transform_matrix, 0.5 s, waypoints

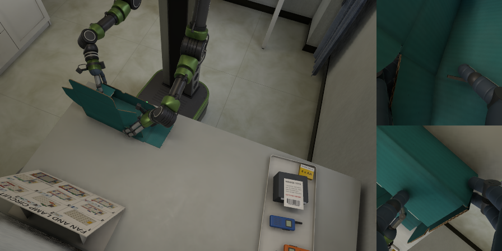R 503 -80 854, 28 37 -88, -65 -60 -46, 79, tips 0 -50 145, 12 46 146, -12 47 146. L 595 136 813, 54 -63 -56, -83 -30 -46, 50, tips 0 34 145, 12 -33 147, -12 -32 146. Base. Camera 995 627 1904, -44 -21 -87, -50 87 4
right matrix: 0.703 -0.652 0.282 0.503 -0.707 -0.600 0.375 -0.080 -0.075 -0.463 -0.883 0.854; gripper: 0.079; thumb: 0.000 -0.050 0.145; index: 0.012 0.046 0.146; middle: -0.012 0.047 0.146
left matrix: -0.122 -0.835 0.537 0.595 -0.717 -0.300 -0.629 0.136 0.686 -0.462 -0.562 0.813; gripper: 0.050; thumb: 0.000 0.034 0.145; index: 0.012 -0.033 0.147; middle: -0.012 -0.032 0.146
base: 0.000 0.000 0.000

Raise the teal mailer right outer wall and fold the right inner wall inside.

right matrix: 0.701 -0.712 0.053 0.506 -0.713 -0.699 0.053 -0.076 -0.001 -0.075 -0.997 0.831; gripper: 0.027; thumb: 0.000 -0.021 0.141; index: 0.012 0.023 0.144; middle: -0.012 0.023 0.144
left matrix: -0.119 -0.833 0.541 0.593 -0.727 -0.297 -0.618 0.134 0.676 -0.467 -0.570 0.802; gripper: 0.066; thumb: 0.000 0.051 0.147; index: 0.012 -0.032 0.146; middle: -0.012 -0.032 0.147
